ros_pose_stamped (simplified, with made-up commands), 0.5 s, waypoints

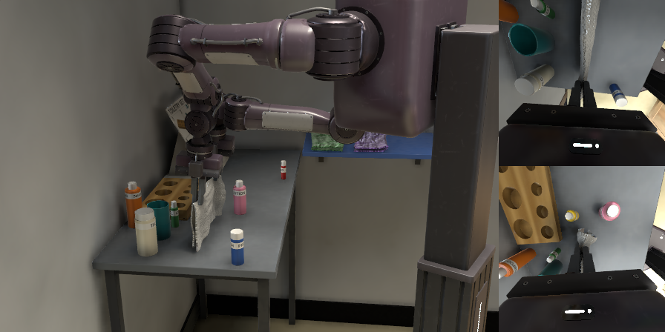R 595 -45 142, 12 -4 -99, -88 -46 -9, 4. L 511 116 142, 8 4 -100, -88 -47 -9, 4. Base. Camera -411 1115 688, 57 -76 -32, -80 -60 -2
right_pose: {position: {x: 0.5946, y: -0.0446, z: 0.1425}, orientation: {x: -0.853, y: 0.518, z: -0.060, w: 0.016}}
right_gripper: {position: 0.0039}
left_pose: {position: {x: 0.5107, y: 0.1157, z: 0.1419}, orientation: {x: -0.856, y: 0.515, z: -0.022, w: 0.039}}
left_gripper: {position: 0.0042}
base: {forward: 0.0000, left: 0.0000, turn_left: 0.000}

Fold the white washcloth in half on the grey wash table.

right_pose: {position: {x: 0.5821, y: -0.0490, z: 0.1368}, orientation: {x: -0.855, y: 0.514, z: -0.058, w: 0.012}}
right_gripper: {position: 0.0000}
left_pose: {position: {x: 0.4989, y: 0.1119, z: 0.1364}, orientation: {x: -0.856, y: 0.515, z: -0.020, w: 0.036}}
left_gripper: {position: 0.0000}
base: {forward: -0.0002, left: 0.0004, turn_left: 0.000}
